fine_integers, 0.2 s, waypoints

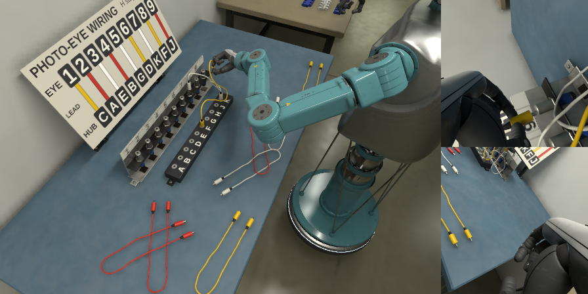R 387 -321 192, 0 0 -100, 70 72 0, 14, tips 17 26 106, 17 67 108, 6 44 74. L 613 285 144, 63 60 -49, -71 70 -4, 1, tips 19 -34 106, 18 -57 108, 7 -45 62. Base. Camera -62 949 909, 41 -44 -80, -73 -68 0
38739,-32073,19231,-11845,-29070,-40,1408,1688,2639,10649,1726,6744,10787,631,4350,7392,61266,28472,14445,-8381,19411,4318,149,1862,-3442,10576,1838,-5682,10790,672,-4500,6230,0,0,0

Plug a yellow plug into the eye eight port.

38721,-32062,19232,-11847,-29073,-16,1399,1668,2623,10637,1689,6677,10777,632,4348,7321,61972,31361,14859,-6544,19859,3159,35,1962,-5042,9676,2138,-4082,9690,671,-4473,6224,-7,5,1
